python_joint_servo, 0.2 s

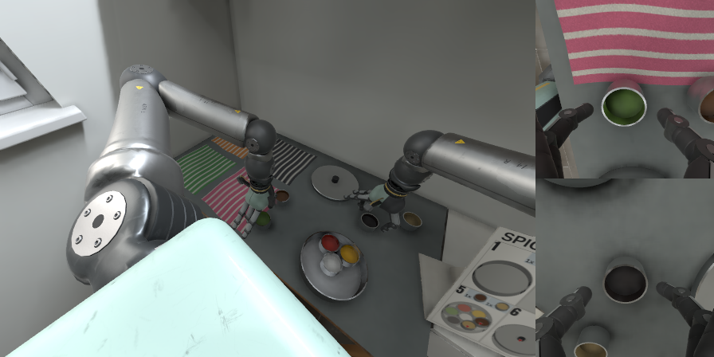R joints 102 -2 -116 70 -69 20 88, 584 24 845, 1 -1 -100, 26 97 0, 73, tips 0 -47 145, 23 102 129, 0 44 147, -23 102 130. L joints 113 70 -122 143 -78 -3 -18, 325 305 845, -1 0 -100, 100 3 -1, 72, tips 0 46 145, 23 -101 130, 0 -43 147, -23 -99 133. Torso joints 665. Base. Head 45 48. Camera 110 58 1389, 47 47 -74, 71 -71 0
right.servo_j([1.780, -0.031, -2.033, 1.215, -1.199, 0.342, 1.529])
right.gripper.move(0.073)
right.move_thumb(0.000, -0.047, 0.145)
right.move_index(0.023, 0.102, 0.129)
right.move_middle(0.000, 0.044, 0.147)
right.move_ring(-0.023, 0.102, 0.130)
left.servo_j([1.967, 1.214, -2.131, 2.488, -1.358, -0.057, -0.317])
left.gripper.move(0.072)
left.move_thumb(0.000, 0.046, 0.145)
left.move_index(0.023, -0.101, 0.130)
left.move_middle(0.000, -0.043, 0.147)
left.move_ring(-0.023, -0.099, 0.133)
torso.move(0.665)
base.move(0.000, 0.000, 0.000)
head.move(0.786, 0.836)

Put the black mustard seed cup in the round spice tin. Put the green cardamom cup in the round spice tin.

right.servo_j([1.756, -0.035, -2.041, 1.203, -1.185, 0.326, 1.526])
right.gripper.move(0.071)
right.move_thumb(0.000, -0.046, 0.145)
right.move_index(0.023, 0.103, 0.130)
right.move_middle(0.000, 0.042, 0.147)
right.move_ring(-0.023, 0.102, 0.129)
left.servo_j([1.929, 1.205, -2.142, 2.473, -1.332, -0.097, -0.326])
left.gripper.move(0.069)
left.move_thumb(0.000, 0.044, 0.145)
left.move_index(0.023, -0.102, 0.129)
left.move_middle(0.000, -0.040, 0.147)
left.move_ring(-0.023, -0.103, 0.130)
